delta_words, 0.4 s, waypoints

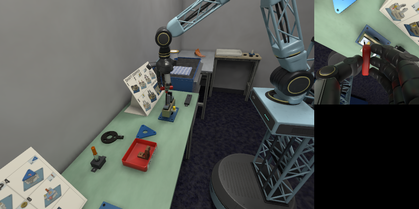R 36 395 834, 3 100 8, -22 -7 97, 12, tips 0 -19 176, 30 16 178, 0 16 177, -30 16 178. Camera 1511, -2 53 85, 100 4 0

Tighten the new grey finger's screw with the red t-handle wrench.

R left 1 away 2 cw 44 close 12t500522490i500486494m500491497r500486494
